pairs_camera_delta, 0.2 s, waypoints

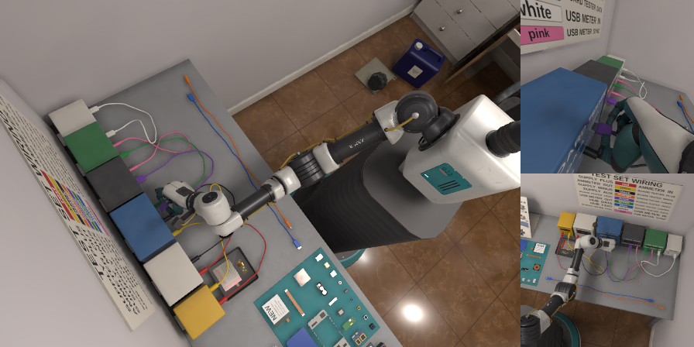R -295 101 1012, -52 46 72, -60 -80 7, 7, tips 18 31 106, 19 62 108, 7 45 62, -10 43 55, -22 42 50. Base. Camera 1118, 18 -29 -94

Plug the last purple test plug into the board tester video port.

position x=-1 y=+1 z=+0 rotation rx=-0.1 ry=-0.3 rz=+0.1 grip=-7 thumb thumb_x=+0 thumb_y=+7 thumb_z=-4 index index_x=+1 index_y=-9 index_z=-5 middle middle_x=+0 middle_y=+0 middle_z=+0 ring ring_x=+0 ring_y=+0 ring_z=+0 little little_x=+0 little_y=+0 little_z=+0 | base forward=+0 left=+0 turn_left=+0.0
